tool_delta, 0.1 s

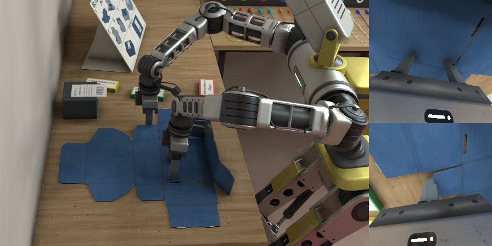R -56 1080 1563, 1 100 0, 10 0 -100, 0. L 19 1077 1346, -14 99 -1, 10 0 -100, 75. Base. Camera 1093, 3 57 82, 100 -5 0

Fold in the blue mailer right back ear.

R499510479499500500500 L503500512500501501501
